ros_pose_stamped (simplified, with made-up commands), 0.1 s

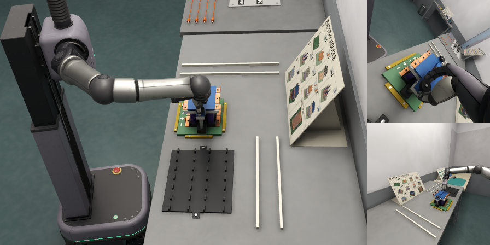R 501 -291 118, 0 -1 -100, 10 100 -1, 33, tips 13 17 104, 20 63 105, 5 63 105, -8 34 52. Base. Camera 451 -1626 1263, -1 74 -67, 99 -8 -9
pose: {position: {x: 0.5012, y: -0.2911, z: 0.1180}, orientation: {x: -0.048, y: -0.999, z: 0.004, w: 0.001}}
gripper: {position: 0.0330}
thumb: {thumb_x: 0.0128, thumb_y: 0.0173, thumb_z: 0.1041}
index: {index_x: 0.0197, index_y: 0.0625, index_z: 0.1049}
middle: {middle_x: 0.0049, middle_y: 0.0631, middle_z: 0.1051}
ring: {ring_x: -0.0082, ring_y: 0.0338, ring_z: 0.0516}
base: {forward: 0.0000, left: 0.0000, turn_left: 0.000}

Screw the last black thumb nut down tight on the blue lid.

pose: {position: {x: 0.5021, y: -0.2893, z: 0.1180}, orientation: {x: 0.135, y: -0.991, z: 0.004, w: 0.000}}
gripper: {position: 0.0332}
thumb: {thumb_x: 0.0121, thumb_y: 0.0175, thumb_z: 0.1041}
index: {index_x: 0.0195, index_y: 0.0628, index_z: 0.1047}
middle: {middle_x: 0.0057, middle_y: 0.0619, middle_z: 0.1049}
ring: {ring_x: -0.0082, ring_y: 0.0336, ring_z: 0.0546}
